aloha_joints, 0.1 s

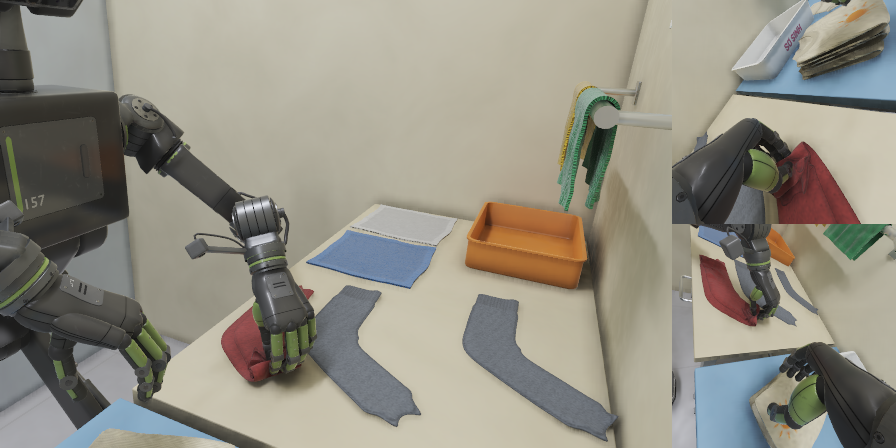R joints 111 70 -112 123 -90 47 -172, 424 -213 944, 1 1 -100, 70 71 1, 48, tips 15 15 124, 21 78 126, 4 78 125, -13 79 121, -27 81 109. L joints 45 22 -50 106 37 -80 22, 488 22 842, 1 0 -100, -81 58 -1, 2, tips 16 -40 122, 20 -57 124, 4 -58 124, -13 -56 122, -28 -57 109. Torso joints 370. Base. Camera 800 -517 1293, -36 87 -34, 91 40 5
[0.782, 0.385, -0.873, 1.855, 0.640, -1.404, 0.392, 0.02, 0.016, -0.040, 0.122, 0.020, -0.057, 0.124, 0.004, -0.058, 0.124, -0.013, -0.056, 0.122, -0.028, -0.057, 0.109, 1.937, 1.227, -1.953, 2.145, -1.577, 0.824, -3.007, 0.50, 0.015, 0.015, 0.124, 0.021, 0.078, 0.126, 0.004, 0.078, 0.125, -0.013, 0.079, 0.121, -0.027, 0.081, 0.109, 0.370, 0.000, 0.000, 0.000]

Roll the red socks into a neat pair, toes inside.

[0.738, 0.428, -0.875, 1.920, 0.586, -1.323, 0.424, 0.00, 0.017, -0.049, 0.119, 0.020, -0.051, 0.122, 0.004, -0.055, 0.123, -0.013, -0.054, 0.122, -0.027, -0.056, 0.109, 1.937, 1.227, -1.953, 2.145, -1.576, 0.824, -3.007, 0.50, 0.015, 0.015, 0.124, 0.021, 0.078, 0.125, 0.004, 0.079, 0.125, -0.013, 0.079, 0.121, -0.028, 0.081, 0.109, 0.370, 0.000, 0.000, 0.000]
